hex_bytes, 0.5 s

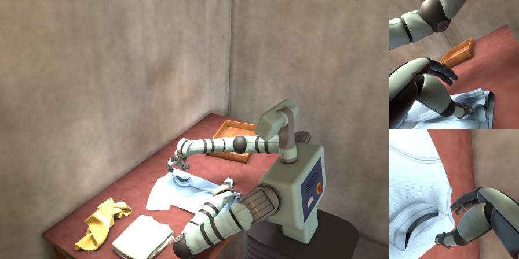R -107 1065 1447, 26 89 37, -96 20 19, 50, tips 13 8 105, 18 71 105, 3 71 105. L 161 1086 1305, 29 86 42, 2 43 -90, 50, tips 12 -8 105, 18 -70 106, 3 -71 105. Base. Camera 1151, -1 50 87, 100 2 0

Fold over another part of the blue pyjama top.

6B269988074493C77A6028008008008008008008008008005C97455F76A66538B2613800800800800800800800800800800800800
